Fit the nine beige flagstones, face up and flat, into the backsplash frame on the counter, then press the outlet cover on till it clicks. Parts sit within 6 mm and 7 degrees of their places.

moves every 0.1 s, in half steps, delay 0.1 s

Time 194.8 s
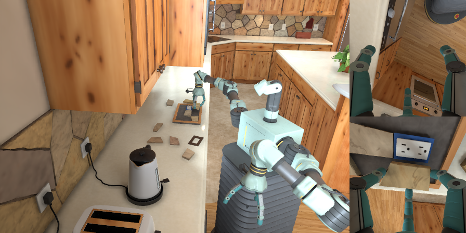C525 R550706736501600499553500585075t500441646i548533646m485512646e597653685 L565683441486598489568518571142t500582647i571459647m429459647e621653403

R504496500
hold
hold
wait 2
R502496496
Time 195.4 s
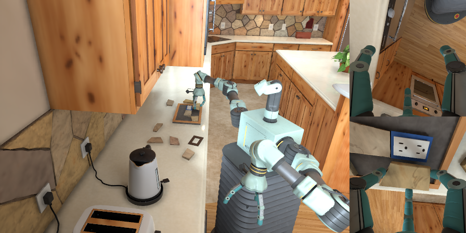C525 R550706736501600499553500585075t500441646i548533646m485512646e597654685 L565683441486598489568518571142t500582647i571459647m429459647e621653403

hold
hold
hold
R502496498500500498500
R500500498498500492500
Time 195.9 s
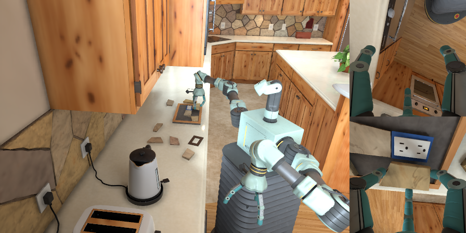C525 R550706736501600500553500585075t500441646i548533646m485512646e597653685 L565683441486598489568518571142t500582647i571459647m429459647e621653403

R498504496497498486500
R498508496495498484500
R498510496497498486500
R500510498
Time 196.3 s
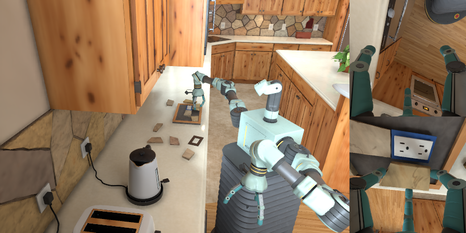C525 R549708735510599497552497585075t500441646i548533646m485512646e591652685 L565683441486598489568518571142t500582647i571459647m429459647e621653403

R500508498500500496500
R500506500t499508501i487492500
R500508498e492512504
R500508498e498516502
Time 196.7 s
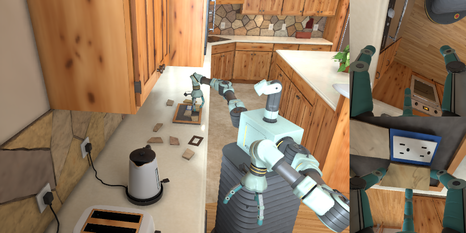C525 R549710735512599497552496585075t500441647i548533646m485512646e589653685 L566683441486598489568518571142t500582647i571459647m429459647e621653403

R500506498
R500502498
R502500498
hold
